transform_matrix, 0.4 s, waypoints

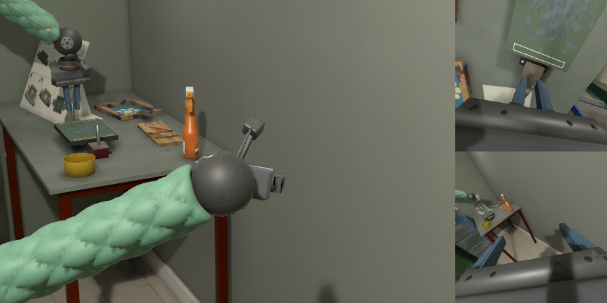R 817 -335 243, 34 90 -27, 91 -39 -13, 110. L 511 817 82, 0 -1 -100, -93 -38 1, 19. Base. Camera 584 -1394 639, 18 93 -31, 98 -19 -1
right matrix: 0.222 0.913 0.342 0.817 0.205 -0.386 0.899 -0.335 0.953 -0.129 -0.273 0.243; gripper: 0.110
left matrix: 0.379 -0.925 -0.003 0.511 -0.925 -0.379 -0.008 0.817 0.006 0.006 -1.000 0.082; gripper: 0.019
base: 0.000 0.000 0.000

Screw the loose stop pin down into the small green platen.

right matrix: 0.221 0.913 0.342 0.817 0.204 -0.386 0.899 -0.335 0.954 -0.129 -0.272 0.243
left matrix: 0.189 -0.982 -0.005 0.511 -0.982 -0.189 -0.008 0.818 0.007 0.007 -1.000 0.083; gripper: 0.000
